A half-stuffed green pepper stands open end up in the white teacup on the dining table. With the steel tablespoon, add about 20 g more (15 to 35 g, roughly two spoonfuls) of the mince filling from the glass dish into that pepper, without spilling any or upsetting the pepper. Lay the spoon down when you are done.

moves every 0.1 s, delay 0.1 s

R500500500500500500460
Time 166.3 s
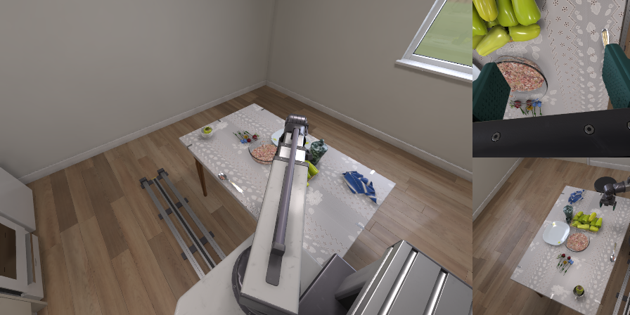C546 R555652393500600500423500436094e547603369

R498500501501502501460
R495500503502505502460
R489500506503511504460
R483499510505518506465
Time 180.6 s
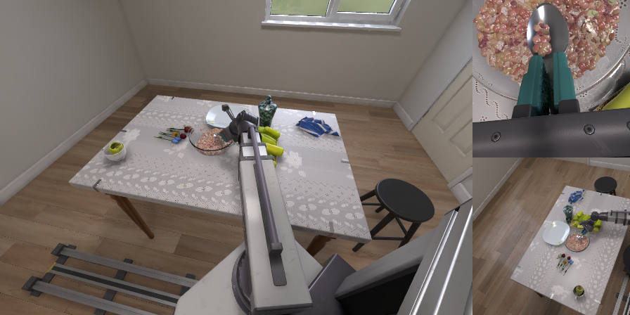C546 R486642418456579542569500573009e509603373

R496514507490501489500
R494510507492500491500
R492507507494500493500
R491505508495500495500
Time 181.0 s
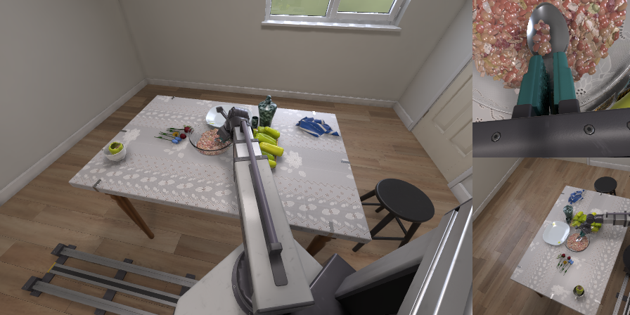C546 R484646421467589533569499572009e503603380

R490504509496500497500
R490503510497500497500
R489502510
R489501510
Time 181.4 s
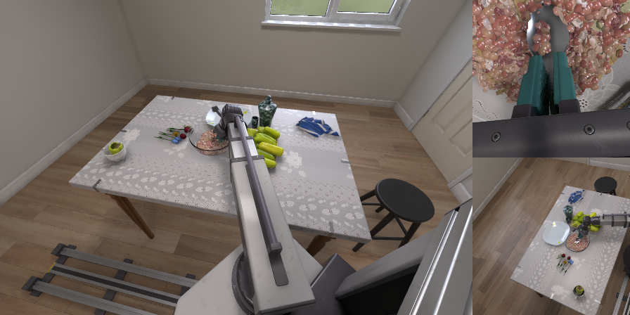C546 R479647425471591529569499572009e498603386

R490500510
R489500510
R489500510
R489500510
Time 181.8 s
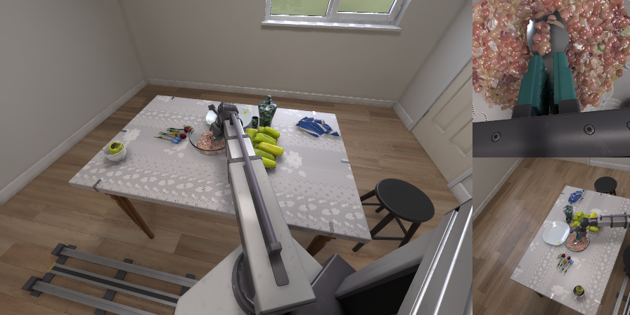C546 R475647429471591529569499572009e494603390

R491499510501500502500
R492497509502500503500
R493496507504500504500
R493494506505500505500
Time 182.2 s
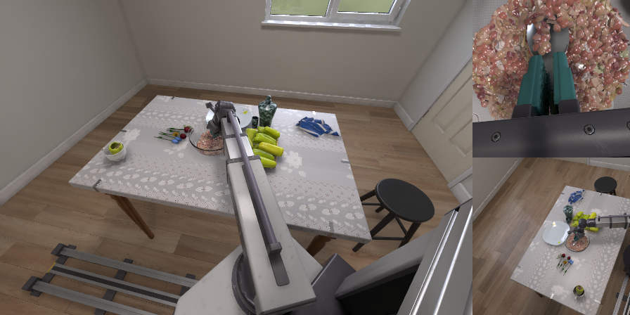C546 R472646433467589532569499572009e493603393

R495493504506500506500
R498491502507500507500
R502488499509500509500
R504485497511500511500
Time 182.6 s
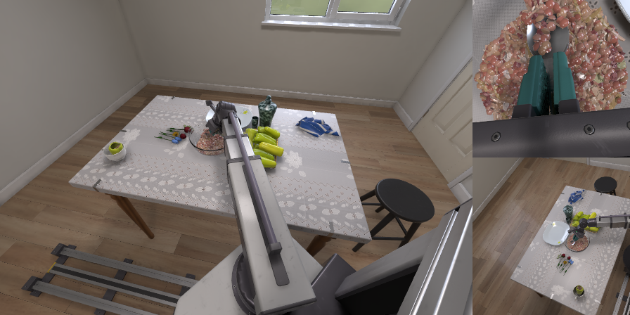C546 R471643433458581541569499572009e495603389

R505481495512500513500
R505479494513500514500
R505481495511500512500
R504485497508500509500
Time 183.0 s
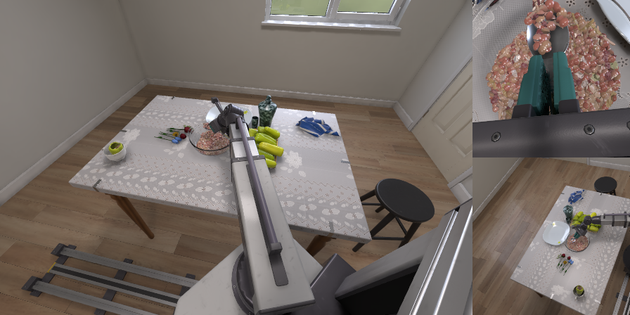C546 R473635431446566552569500572009e502603381

R502492499505500505500
hold
hold
hold
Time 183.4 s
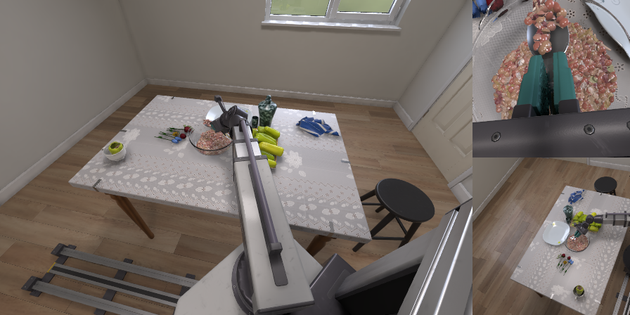C546 R473634431444563554569499572009e504603380

hold
hold
R500499500
R500495500e500495500
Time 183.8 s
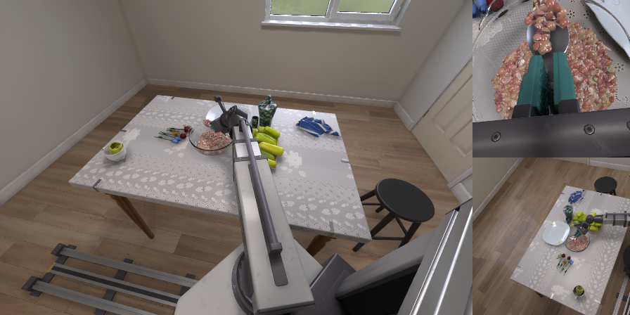C546 R473634431444563554569499572009e504603380

R500489500e500488500
R500481500e500482500
R500474500e500477499
R500468500e501475498
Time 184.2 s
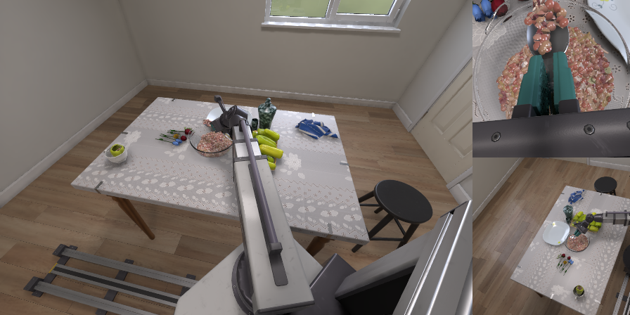C546 R473633431444563554569499572009e504604380

R500469500e501475498
R500471500e501475499
R500472500e500476500
R500472500e500475499
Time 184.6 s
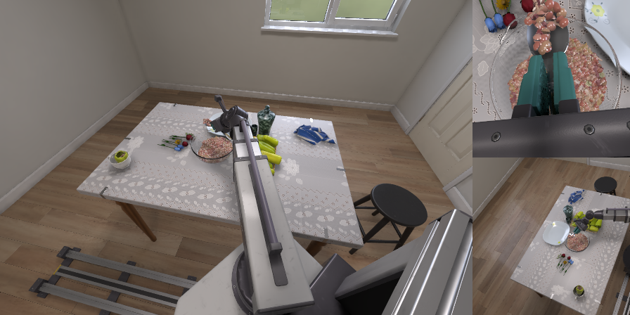C546 R473633431444562555569499572009e504603379

R500471500e500475499
R500473500e500475500
R500477500e499475501
R500485500e498482501
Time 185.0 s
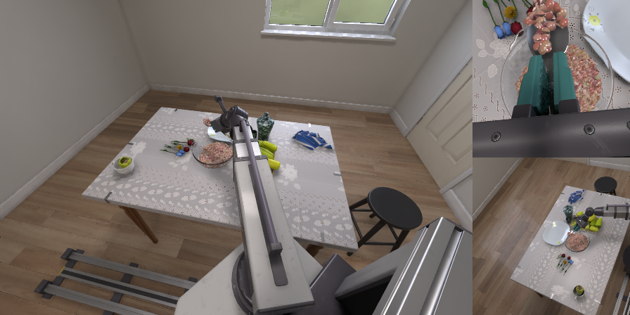C546 R473634431444563554569499572009e504604380

hold
hold
hold
hold
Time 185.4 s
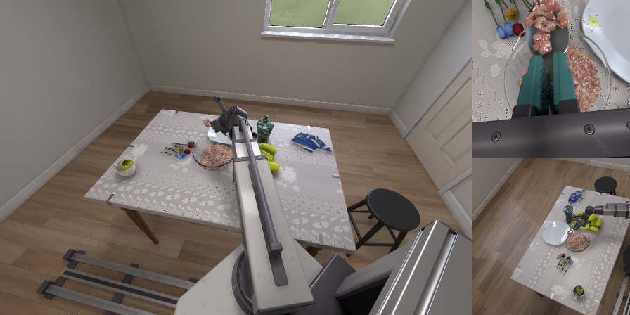C546 R473634431444563554569499572009e503603380

hold
R496500499
R491500499500498500500
R483500498500496500500
R475500498500494500500
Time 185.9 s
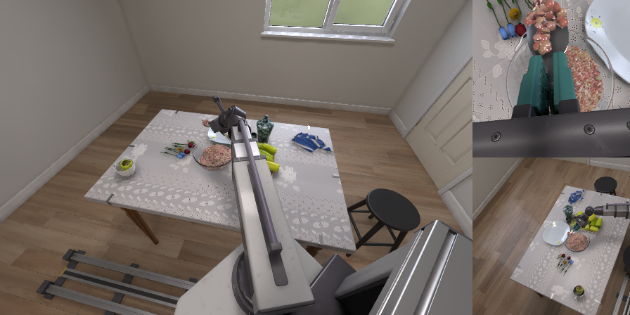C546 R470634431443563553568499574009e501603380

R466500497500493500500
R460500496500491500500
R454500496500490500500
R450500496499489501500
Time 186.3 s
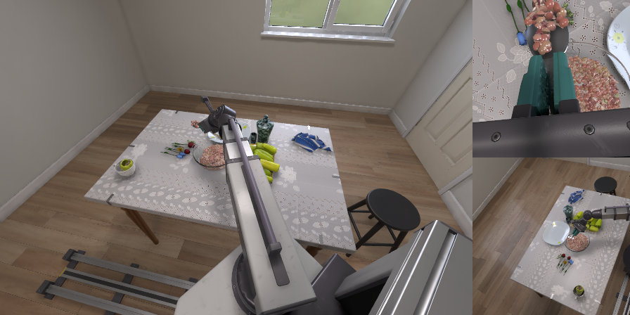C546 R455634429438564546559499581009e491603382

R446500495499488501500
R445499495500488500500
R444499495501488500500
R444499496500488500500
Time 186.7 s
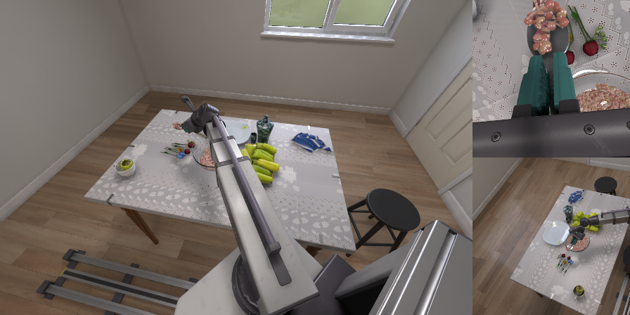C546 R434634428432564536546499589009e476603387

R444500496500487501500
R445500496500488501500
R445500496500488501500
R446500497500489500500
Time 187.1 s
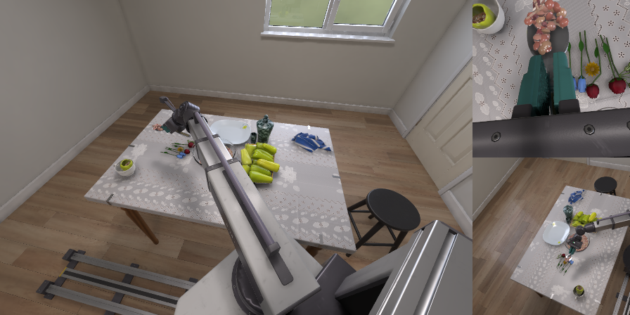C546 R409634426426564523529499596009e459603392

R449500497500489500500
R453499497500490500500
R460499497500491501500
R467499498500493500500
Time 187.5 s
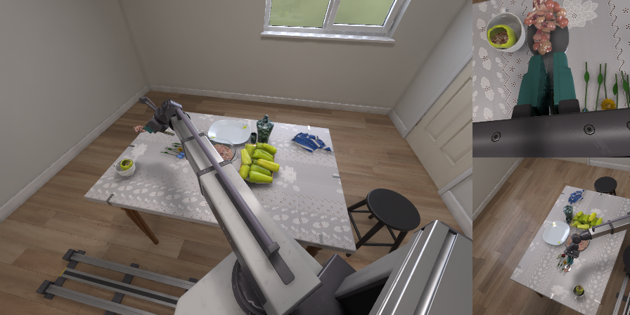C546 R393634425424564514518499598009e443603397

R476499499500495500500
R484499499500497500500
hold
R498500500
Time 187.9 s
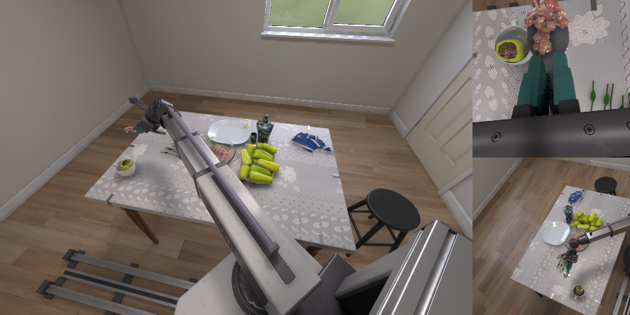C546 R386634425423563510513499599009e437603399

hold
hold
hold
hold
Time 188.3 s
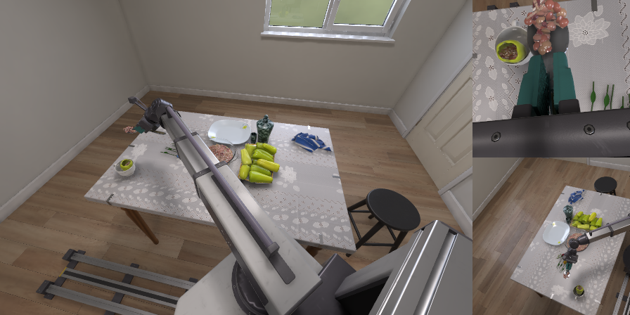C546 R386634425424564510513499599009e437603399

R500500495
R499501488499500499500
R498503478499500497500
R498505471499500496500
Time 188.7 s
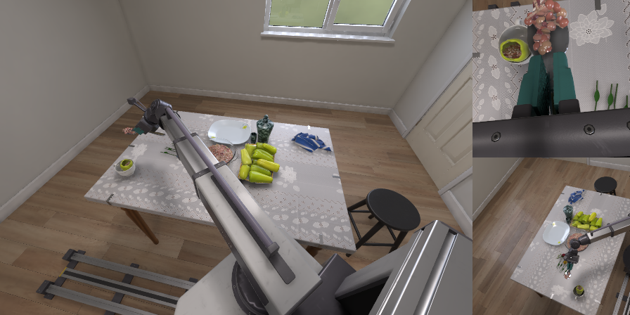C546 R385635419425565510513500599009e436603395

R498506465500500495500
R497508463499500494500
R497509465499500492500
R497510469499500492500
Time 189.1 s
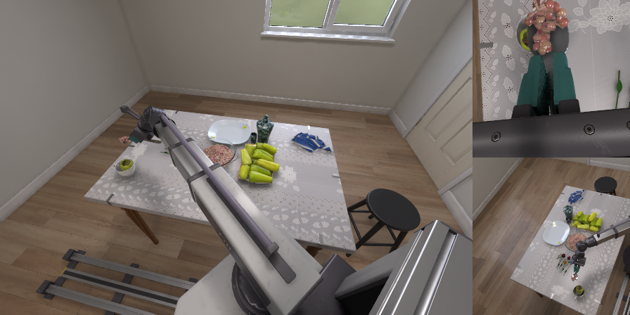C546 R384638405431572509513500599009e434603382

R497510478499499491500
R497510486499499490500
R497513494498500488500
R496515498498500485500
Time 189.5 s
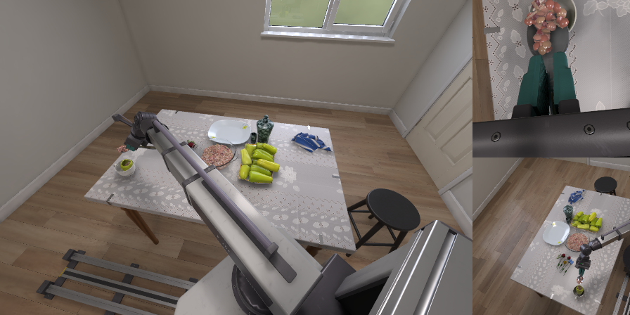C546 R383642400442581508513500599009e429603377

R495517501498500482500
R493517501497500480500
R493515501497500479500
R492513501497500478500
